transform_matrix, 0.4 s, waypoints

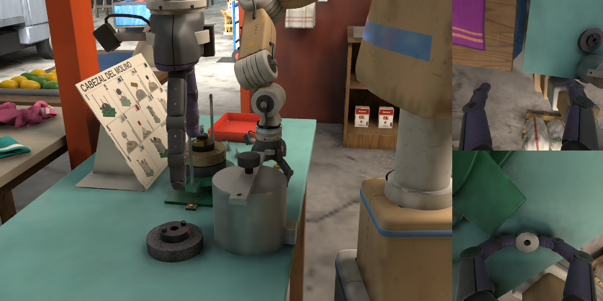R 277 -206 -1, 0 0 -100, -83 -56 0, 31, tips 0 -25 130, 0 23 131. L 392 339 328, 0 0 -100, 0 -100 0, 126, tips 0 75 146, 0 -74 147. Base. Camera 323 855 522, 4 -93 -36, -100 -4 -3
right matrix: 0.563 -0.826 0.002 0.277 -0.826 -0.563 -0.002 -0.206 0.003 -0.001 -1.000 -0.001; gripper: 0.031; thumb: 0.000 -0.025 0.130; index: 0.000 0.023 0.131
left matrix: 1.000 0.001 -0.002 0.392 0.001 -1.000 -0.002 0.339 -0.002 0.002 -1.000 0.328; gripper: 0.126; thumb: 0.000 0.075 0.146; index: 0.000 -0.074 0.147
base: 0.000 0.000 0.000

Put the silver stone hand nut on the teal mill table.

right matrix: 0.560 -0.829 0.001 0.277 -0.829 -0.560 -0.002 -0.206 0.002 0.000 -1.000 0.022; gripper: 0.040; thumb: 0.000 -0.029 0.130; index: 0.000 0.028 0.131
left matrix: 1.000 0.001 -0.001 0.392 0.001 -1.000 0.000 0.339 -0.001 0.000 -1.000 0.328
